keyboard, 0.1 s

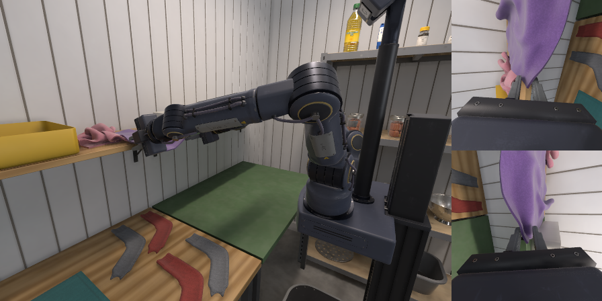R -149 163 829, -84 34 42, -30 -94 15, 24. L -284 159 659, -74 38 56, 30 93 -23, 22. Base. Camera 585, 0 27 96, 100 -1 0

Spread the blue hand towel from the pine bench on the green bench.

L> z3
